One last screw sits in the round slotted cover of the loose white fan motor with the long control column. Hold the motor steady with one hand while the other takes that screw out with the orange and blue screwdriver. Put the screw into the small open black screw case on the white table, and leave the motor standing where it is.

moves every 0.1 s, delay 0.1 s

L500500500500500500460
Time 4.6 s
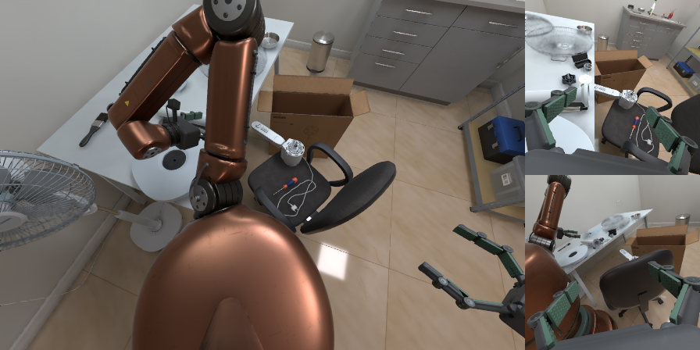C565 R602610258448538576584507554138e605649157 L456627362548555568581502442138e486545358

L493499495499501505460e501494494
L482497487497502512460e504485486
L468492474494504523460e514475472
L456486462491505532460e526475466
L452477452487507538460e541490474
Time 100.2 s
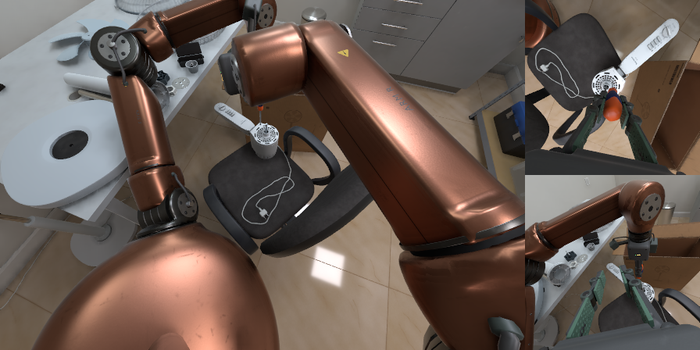C565 R483573356475556579595500531034e539540226 L497623393500600500512500599027e417567358

R499500499e499493500 L499488499e498496502
Re499493500 L499486499e499501505
Re499493499 L499486499e499509509
Re498491499 L499484500500500499500e501524514
Re498490499 L498481500e504532517
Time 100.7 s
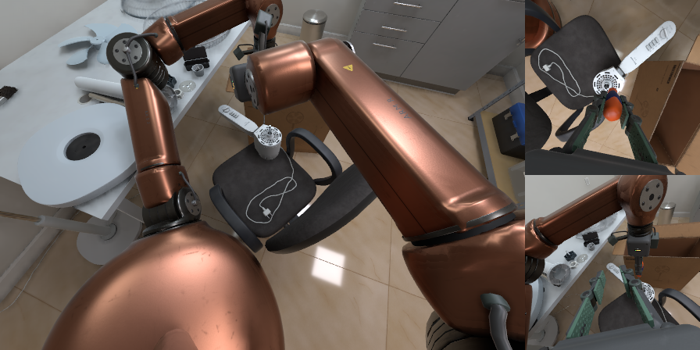C565 R488579359475556579595500531034e544543228 L501624395500600500512500599027e422573362

Re498489499 L499479499e507524514
Re497488499 L500478499e508508508
Re497488499 L500477498e507495503
Re497489500 L500475499e506489501
Re497489500 L500474499e505486500
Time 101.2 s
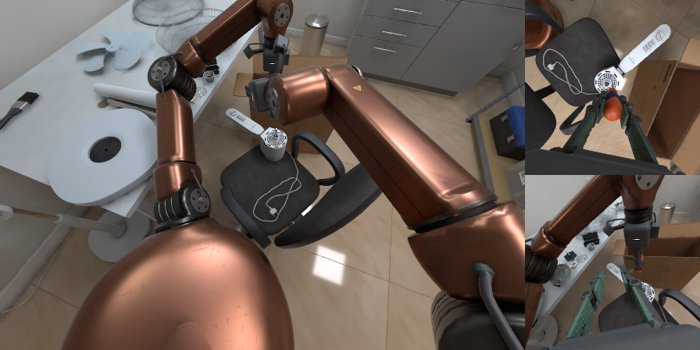C565 R496589363475556579595500531034e551549232 L509625400501600500512500599027e433591371

Re497489500 L500473499e505484499
Re497489500 L500474499e504482499
Re497488500 L500473499e503480498
Re496488500 L500473499e503478497
Re496489500 L500474499e503479497
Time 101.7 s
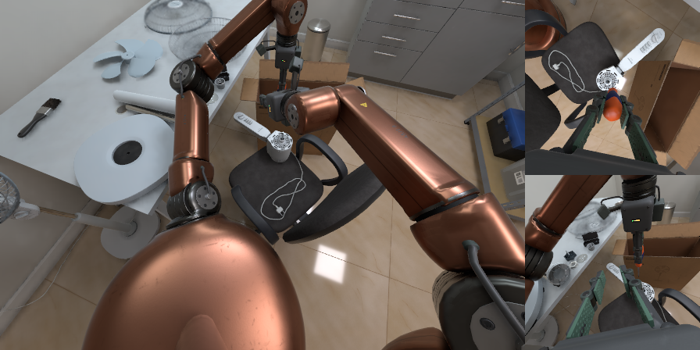C565 R506602367475556579595500531034e560556236 L519626404501600500512500599027e445596375

Re497490500 L500478500e502480497
Re496489500 L500478500e502479497
Re496489500 L500475499e501476497
Re496490500 L500474499e502476496
Re496491500 L500475499e502476496
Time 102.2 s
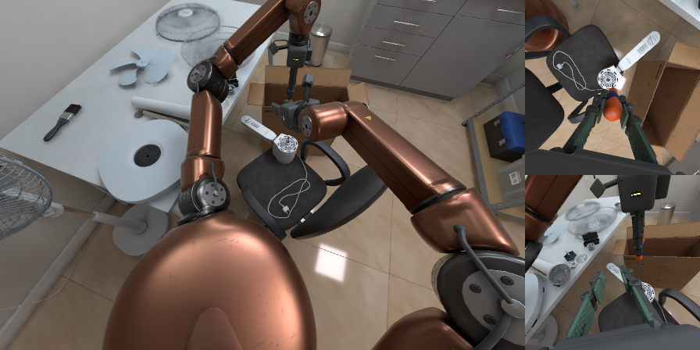C565 R517616372475556579595500531034e568564241 L530628409501600500512500599027e457597379

Re496491500 L500478500e501477496
Re496491500 L500478499e500476496
Re496491500 L500479499e500476496
R499499499e497493500 L500482499e501478497
Re498494500 L500484500e500482497
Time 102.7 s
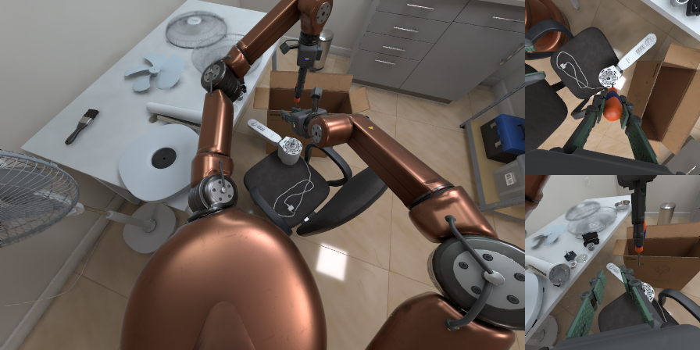C565 R526629377474556579595500531034e576573246 L540630414501600500512500599027e467600382

R500499499 L501487500e501486498
Re499495500 L501488500500500500500e501487498
L500489499e502489499
Re498497500 L500491499e501490499
L500494499e502493500
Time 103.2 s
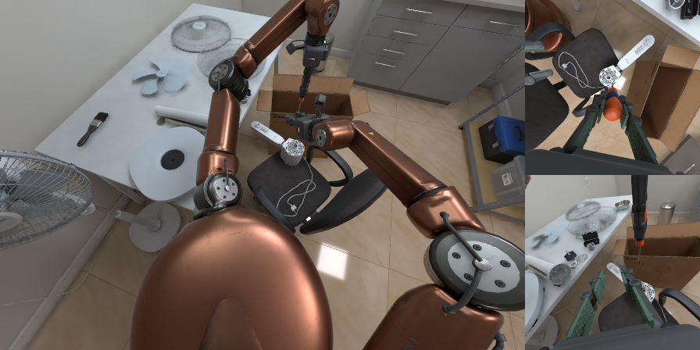C565 R530634378475556579595500531034e579577247 L544631416501600500512500599027e471600383

R500497500e498497500 Le501495500
Re500500501
L500498500500500500500
hold
R500499499
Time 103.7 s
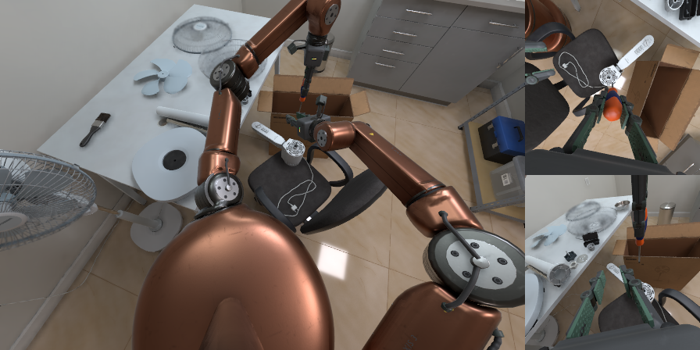C565 R531635379475556579595500531034e580578248 L545632416501600500512500599027e472600383

hold
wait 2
L500499498500502500500
L500499498501505501500
L499498497501508501500
L499498497501511501500e500494500
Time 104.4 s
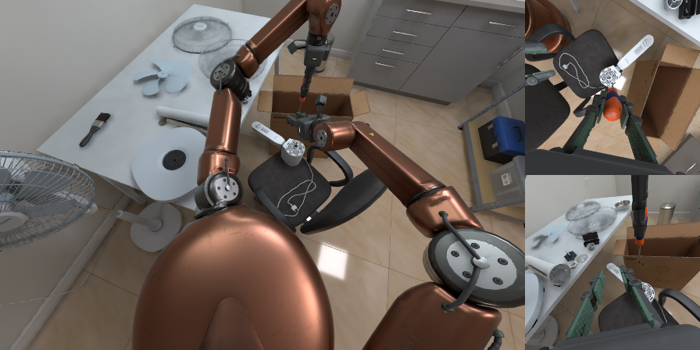C565 R531635379475556579595500531034e580578248 L545631416500600500516500599027e472600383

L499498496501513501500
L499497496502516502500
L499497495502519502500e496492500
L498497495502522502500e496491499
L497497495503525502500e492489498
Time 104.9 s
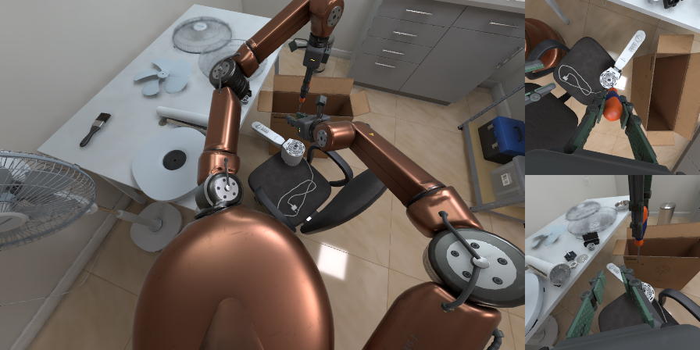C565 R531635379475556579595500531034e580578248 L544631414498600503539498592027e471597382

L497497494503528502500e491489498
L496497494504530502500e489488498
L497497493504532502500e486488497
L496497493505535501500e483488497
L495497493505537501500e480487496
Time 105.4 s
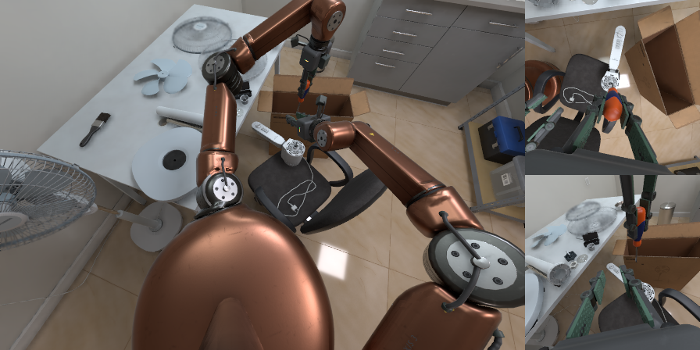C565 R531635379475556579595500531034e580578248 L543630412497599510576496564027e465592381

L494497493505538500500e476487495
L493497493505539499500e472484493
L493497493505540498500e468484491
L493496494505540498500e468485490
L493497494505540497500e467487489
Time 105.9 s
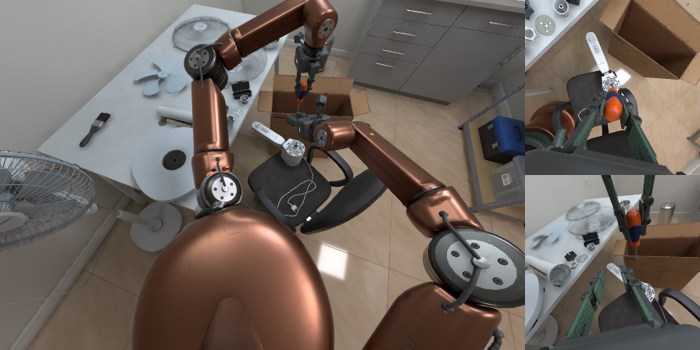C565 R531635379475556579595500531034e580578248 L540630409505598517599493514027e455587379

L494497494505539497500e468488488
L493498494504538496500
L493497494504536496500
L493497495503535495500
L493497495502534495500
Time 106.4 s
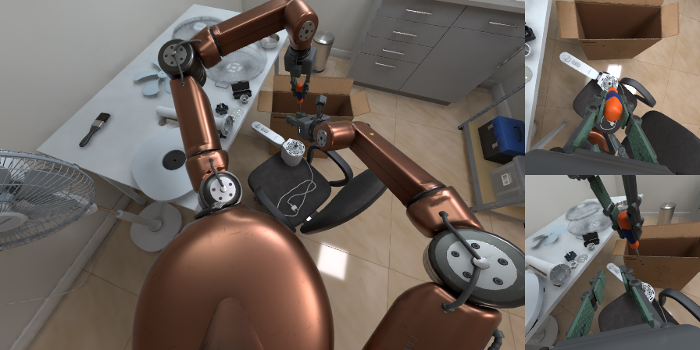C565 R531635379475556579595500531034e580578248 L537629407522596516586489450027e439581373

L493497496502534495500
L493498496502533495500
L494498496501532495500e487501495
L494498496500531495500e491505498
L494497496500530495500
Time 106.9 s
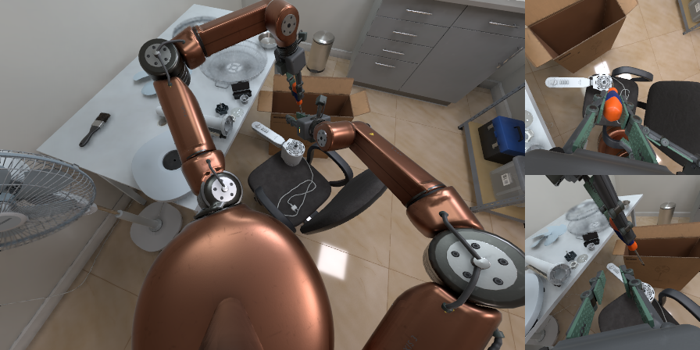C565 R531635379475556579595500531034e580578248 L534628405535594503548485414027e432580369

L493498496500530496500
L493498496500529496500
L493498496499529495500
L493499497498529495500
L493499497498528496500
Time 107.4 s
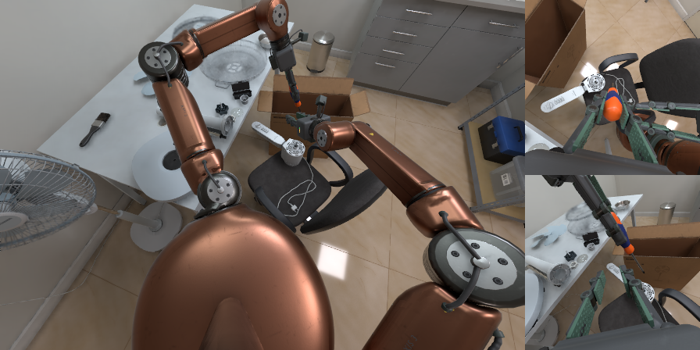C565 R531635379475556579595500531034e580578248 L531628404539591486507482402027e431581369

L493499497498527496500
L493498497498527497500
L492497497497526497500
L493498497497524497500
L493499498497522497500
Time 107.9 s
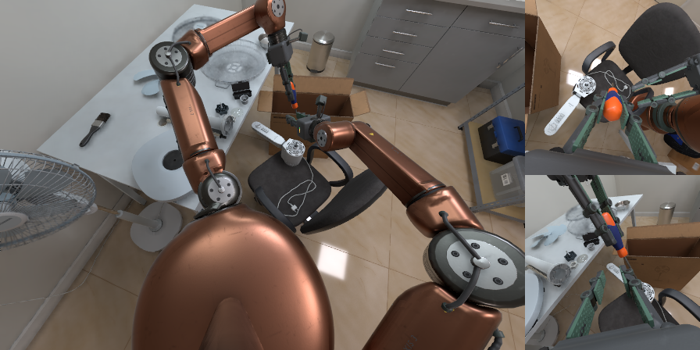C565 R531635379475556579595500531034e580578248 L528627403533587464461478411027e439582373

L494499498497521498500e519501506
L494498498498519498500e518499506
L495497498498517498500e517498505
L495498498498515499500e516499504
L496499499498512500500e514499503
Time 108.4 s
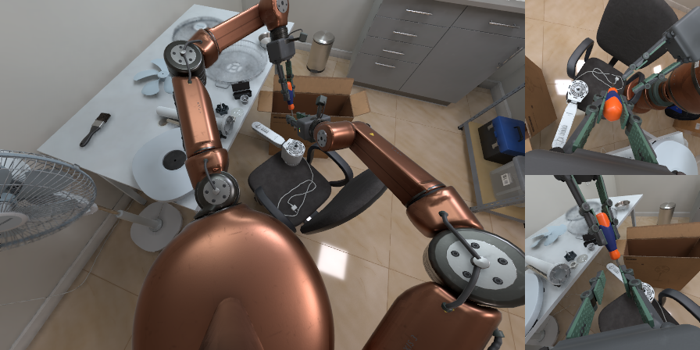C565 R531635379475556579595500531034e580578248 L525627402524584452435477428027e446583376

L497499499498510500500
L498499499499507500500
L498499499499505500500
hold
hold
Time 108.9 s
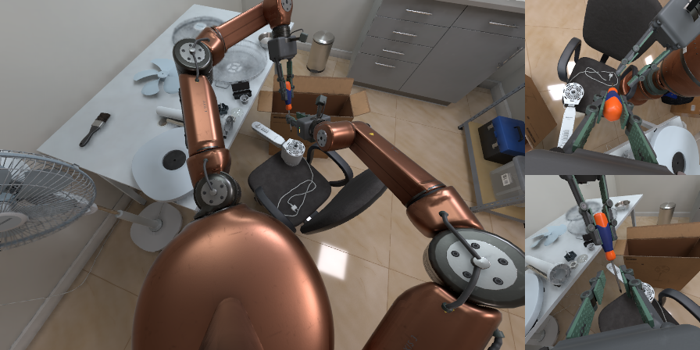C565 R531635379475556579595500531034e580578248 L524626402517583447426475437027e450582377

hold
R497504506 L500499499501500499500
R495509513
R493515521
R492517524
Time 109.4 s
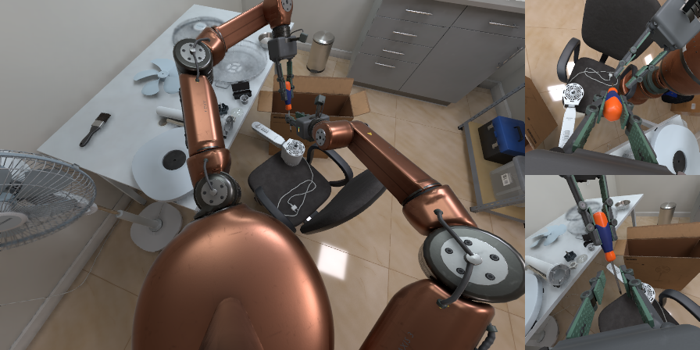C565 R530637381475556579595500531034e579580250 L524626402517583447426476438027e450582377

R493516522
R494512517
R496507510
hold
hold
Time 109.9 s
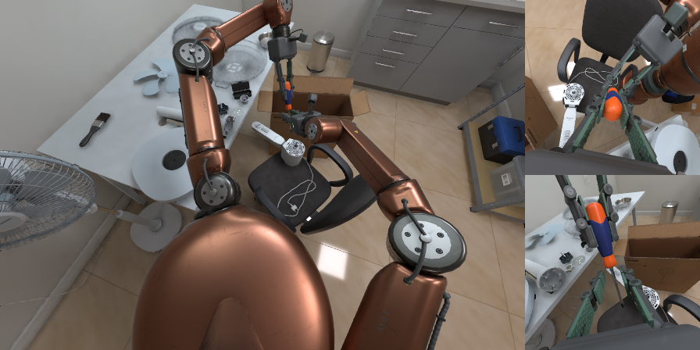C565 R527643390474556579595500531034e573591257 L524626402518583447426476438027e449582376

R501499499500501500466
hold
hold
hold
hold
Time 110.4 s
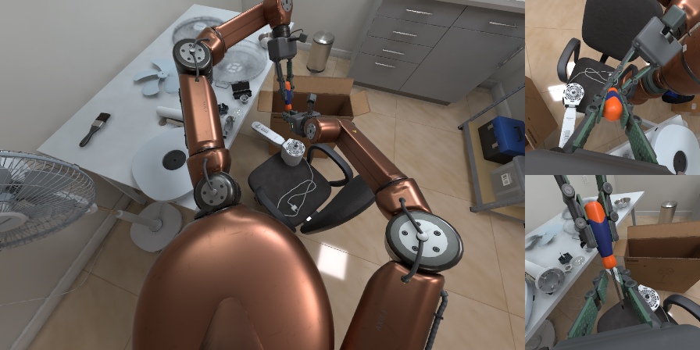C565 R527643390475556579595500530019e573590257 L524626402518583447426476438027e450582376

hold
hold
hold
hold
hold
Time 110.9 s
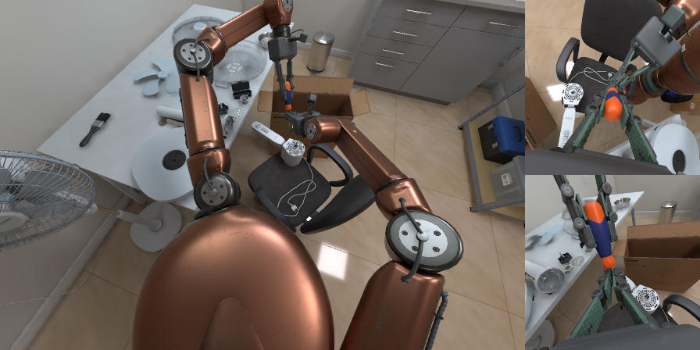C565 R528644390475556579595500530004e573590257 L524626402517583447425475438027e450582377

R499499499
hold
hold
L500499500501500499527
hold
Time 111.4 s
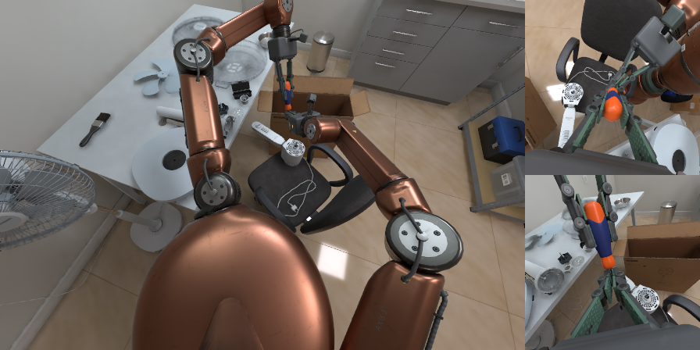C565 R528644390475556579595500530003e572590257 L524626402517583447425475438027e450582377

hold
L500499499
hold
hold
R501499499502498497500 L497499498503497500500
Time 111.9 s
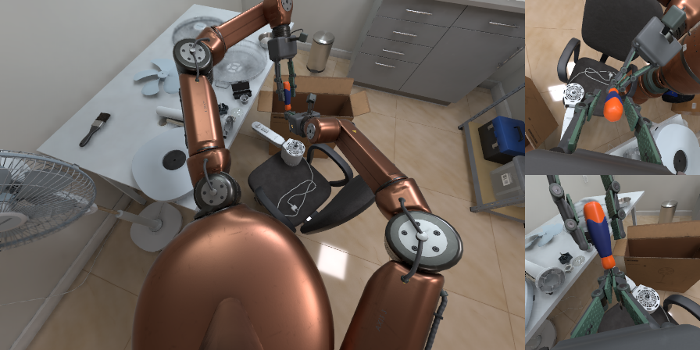C565 R527644390475556579595500530003e572590257 L524626402517583447425476438054e450582377

R500499499503494492500 L492499497509493500500
R500499499506488484500 L484499494517486502500
R500498499508483476500 L476500491524479504500
R500498499510479470500 L473502488527473505500
R500498499510477468500 L473505486525469507500
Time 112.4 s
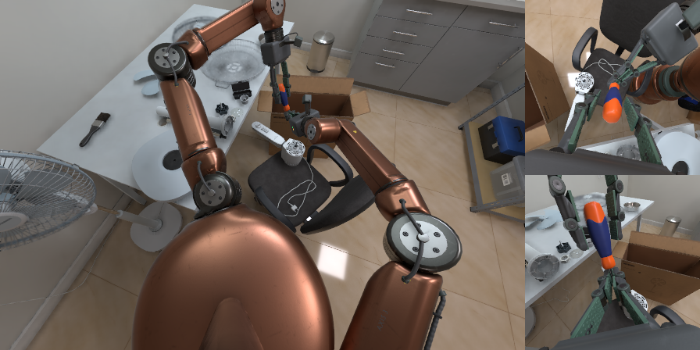C565 R527643390475556579584471547003e574592257 L516627399523595477444493418054e429583369

R500500499510477468500 L476508483520468508500e461511480
R501500500511477468500 L479511481514467509500
R500499500511477468500 L483514480508467509500
R500499500511477468500 L485516479503466510500
R500499499511477467500 L490518479498468509500
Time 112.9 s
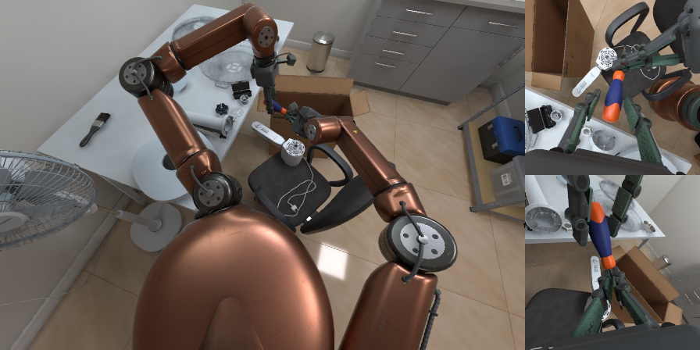C565 R527643390474556579542433561003e575596257 L508632392514599508487510401054e417586363

R500500499511477467500 L494520479494470508500
R499499499510479471500 L497519482492474506500
R499499500508483477500 L500515486492480504500
R500499500505489485500 L501510491494487502460
R500500499502495492500 L501505495496494501460
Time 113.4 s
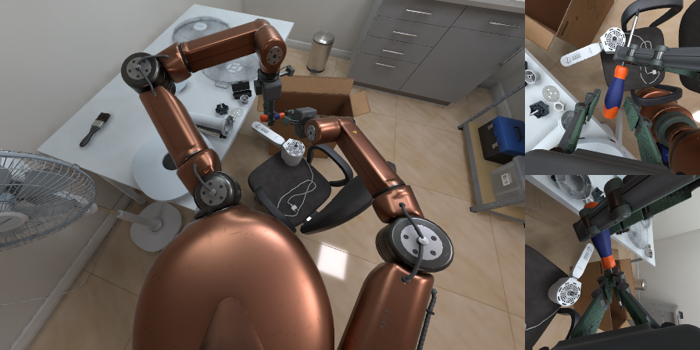C565 R527643390475556579486417554003e575599257 L506640384501600502528502404054e421584364

R500499499 L500501498498498501460
L500499499499500500460
L500499500500500500460
hold
hold
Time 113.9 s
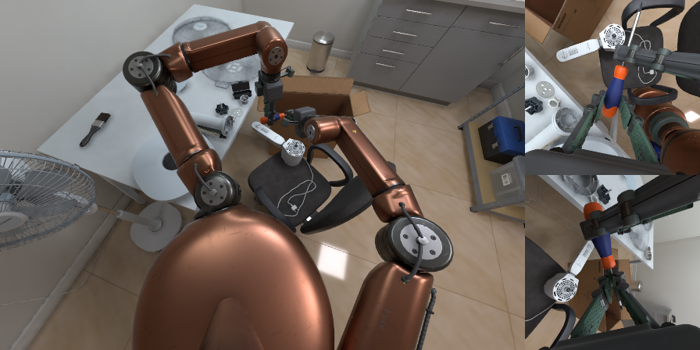C565 R527643390475556579483417553003e575599257 L506641384500600500530500405032e421584365

hold
hold
hold
hold
hold
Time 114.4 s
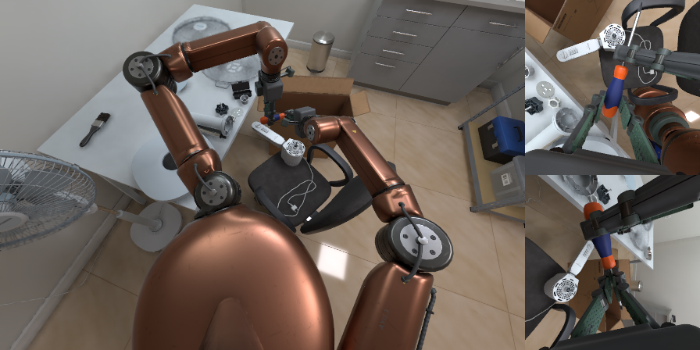C565 R527643391475556579483417553003e575598257 L506641384500600500530500405032e421584365

R500499499500499500525
hold
hold
hold
hold
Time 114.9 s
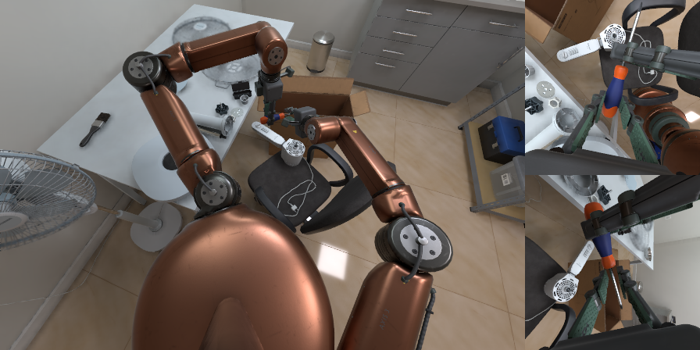C565 R527643390475556579483417553027e575599257 L505641384500600500530500405032e421584364

hold
R501496494500500500529
R505489484
R512479473 L502501498500502500500
R522469464 L504504497501507500500
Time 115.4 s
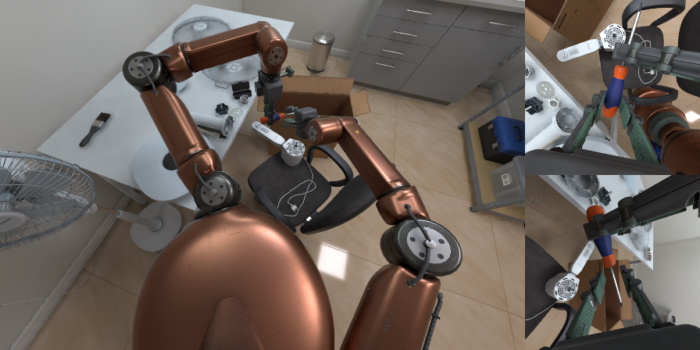C565 R528641387475556579483417553039e577597255 L506641384500600500530500405032e421584364

R532464463e533473464 L508511495501515500500
R541462466 L512517494501523500500
R546461471 L516523492501530501500
R548461473 L518527491502535501500
R549461474 L520530490502538500500
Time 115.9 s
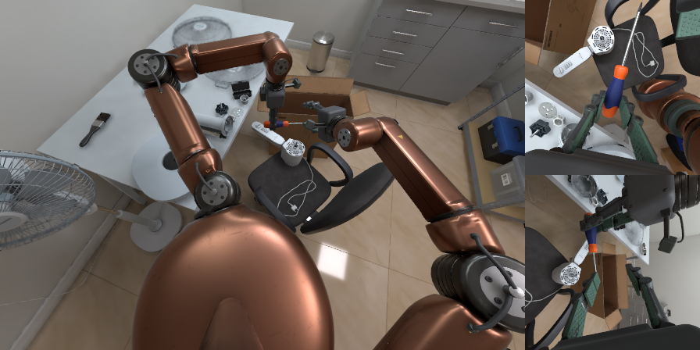C565 R544625372475556579483417553060e591586240 L510648382500600501499501400032e424583366

R548461474500500501500 L520531490502540500500
R543466477 L521531490502540500500
R535472482 L520531491502540500500
R523482488 L521531490501540500500
R511490494 L520530490501540500500
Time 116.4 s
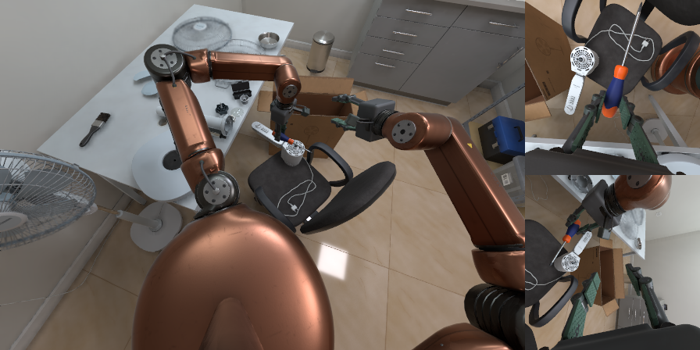C565 R564610362475556579484417553060e600586227 L519662378500600504440503420032e432583371

L520531490502540501500
L520531490502540500500
L520531490502540500500
L521530490502540500500e527501508
L521530490502541501500e529503509
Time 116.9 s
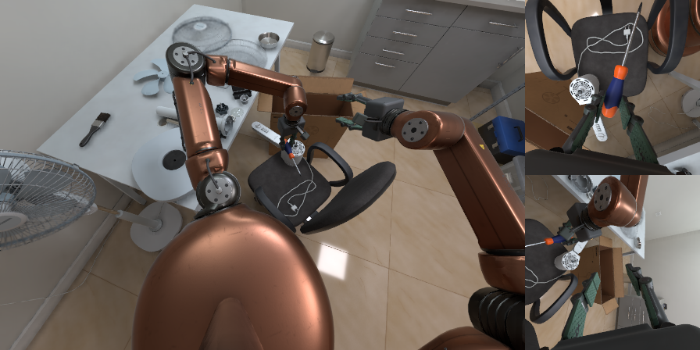C565 R565608361475556579484417553060e601585225 L530679373502600506403504477032e446584376

L521530491502541501500e530503508
L520531490501540501500
L520531490501540500500
L521530490502540500500
L520531490502540500500
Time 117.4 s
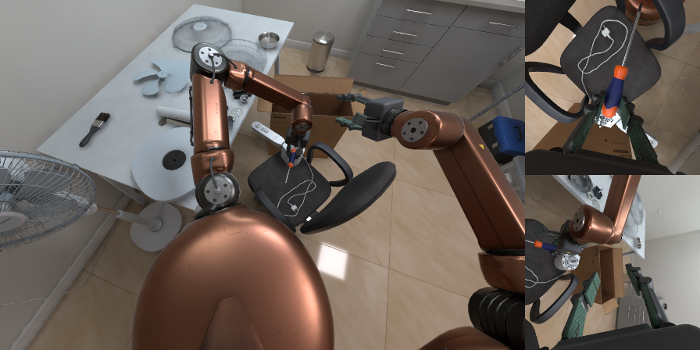C565 R565608361475556579484417553060e601585225 L539692369504600506406502535032e458586379

L520535491502538500500
L518542492501535500500
L514551493501528500500e535520504
L510558495501520500500e534524503
L506563496501512500500e533528502
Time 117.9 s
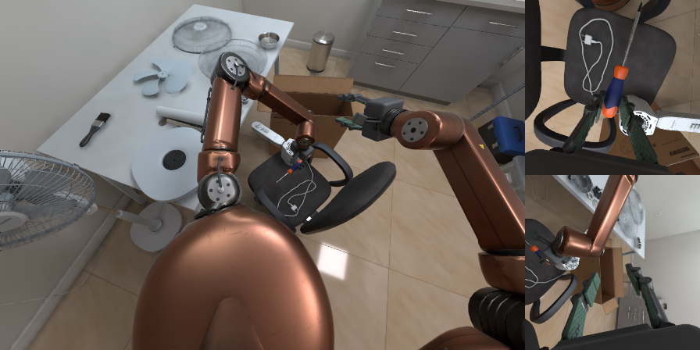C565 R565608362475556579484417553060e601585225 L547711365506600505438500578032e473594382

L503565498e530532501
L500565499500502499500e528535499
L499565500
L499564500
L499563501
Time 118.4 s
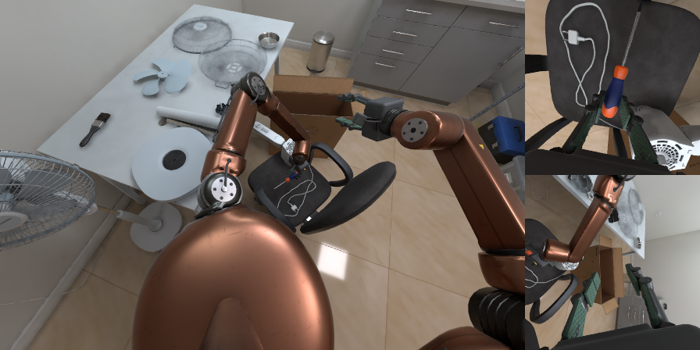C565 R565608362475556579484417553060e601585225 L548741365507600504445500583032e487609382

L500555501
L500542500
L500530500
L500522500
L499516500
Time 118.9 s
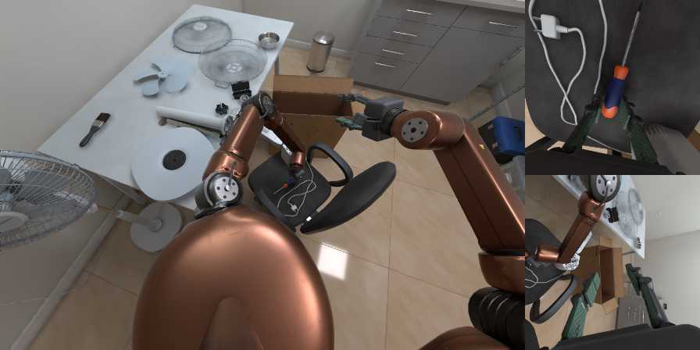C565 R565608362475556579484417553060e601585225 L548763365507600504444500583032e495627379

L500508500
L499502500500500500520
hold
R500500500
hold
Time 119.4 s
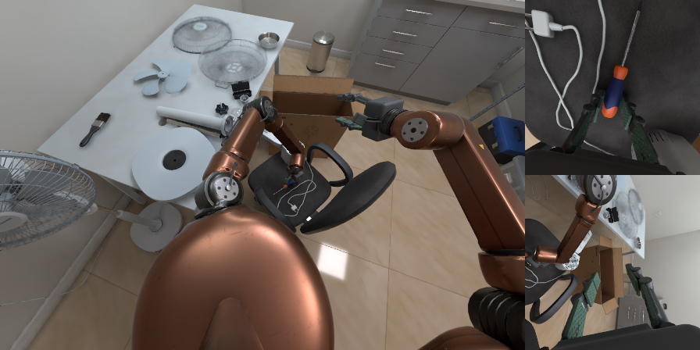C565 R565608362475556579484417553060e601585225 L548766365507600504444500583040e496629378

hold
hold
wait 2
L500488500
L500475500e497479504
L501457500
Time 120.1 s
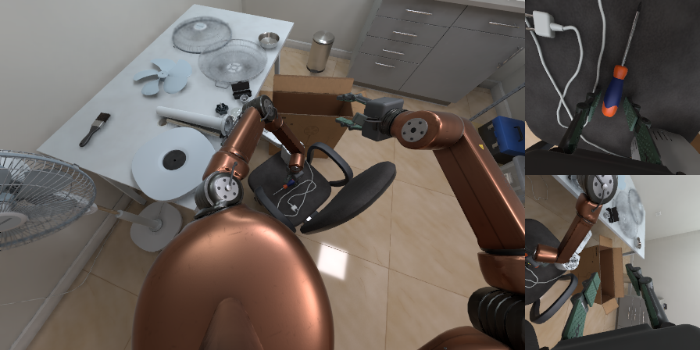C565 R565608362475556579484417553060e601586225 L548762365507600504444500583052e495626379

L500445499500500501470
L500438499
L499436499
L499436499500500500500
L500435500
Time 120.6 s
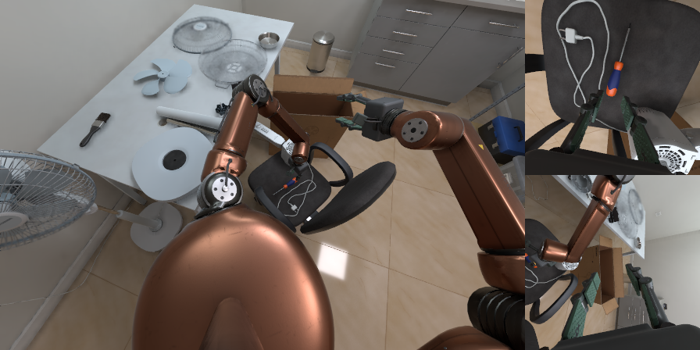C565 R566608362474556579484417553060e601586225 L548738365507600505444500583037e488611382

L500435500500499500500e475464500
L500436502499497501500
L499440508499491501500
L499447516499484501500
L498463526498473501500
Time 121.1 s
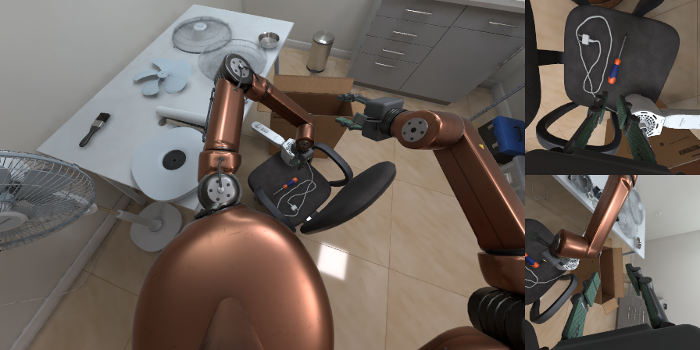C565 R565608362474556579484417553060e601585225 L548707367507600505436500577022e473593382

L498480534498465501500
L497492540497459500500
L497497542498457500500e496500500
L497497543498455500500e500500500
L498497543498455500500e503500500
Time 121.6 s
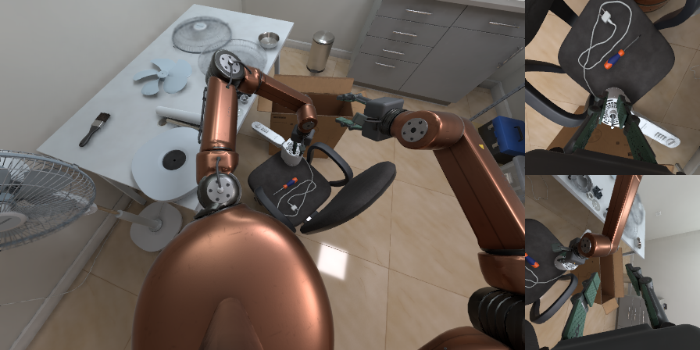C565 R565608362475556579484417553060e601585225 L547702383504600504405502532022e469592381

L498497543498455500500
L498497543498455500500
L497497543498455500500
L497497542498456499500
L497499539499460500500
